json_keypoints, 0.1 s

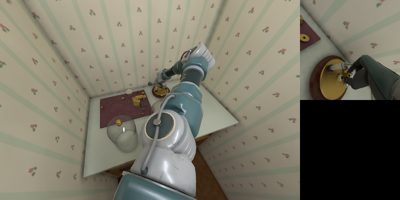R 187 -790 85, -27 -23 -93, 57 -82 3, 2, tips 17 34 124, 16 57 126, 7 45 63, -10 43 56, -22 42 51. Base. Head -73 49. Camera 74 -83 695, 20 -63 -75, -95 -30 0
{"arm": {"points": [219.9, -763.1, 196.7, 180.7, -781.1, 84.1, 193.4, -799.5, 84.9], "thumb": [16.7, 33.7, 124.4], "index": [16.5, 57.3, 125.8], "middle": [6.5, 44.7, 63.1], "ring": [-10.0, 43.1, 55.9], "little": [-21.9, 41.6, 51.1]}, "base": [0.0, 0.0, 0.000], "head": [-1.266, 0.850]}

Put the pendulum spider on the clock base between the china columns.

{"arm": {"points": [220.9, -763.5, 190.9, 182.3, -782.3, 78.4, 193.9, -799.1, 79.1], "thumb": [17.3, 47.7, 119.6], "index": [18.8, 42.5, 119.7], "middle": [6.5, 44.7, 63.0], "ring": [-10.1, 43.4, 55.6], "little": [-21.5, 41.7, 51.2]}}
